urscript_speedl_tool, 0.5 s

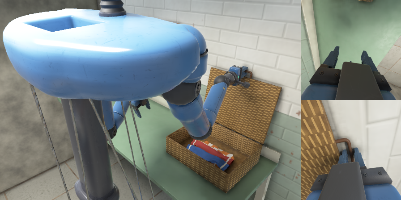R 502 475 1211, 73 0 68, 0 -100 0, 24. L -61 730 1232, 25 94 24, -68 34 -65, 71. Base. Camera 1772, -1 47 88, 100 3 0

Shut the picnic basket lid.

speedl(in_tool([-0.001, 0.000, -0.001, 0.00, 0.00, 0.00]), a=5) # right
rq_move(215) # right
speedl(in_tool([0.000, 0.000, 0.000, 0.00, 0.00, 0.00]), a=5) # left
rq_move(62) # left
set_base([0.000, 0.000, 0.000])
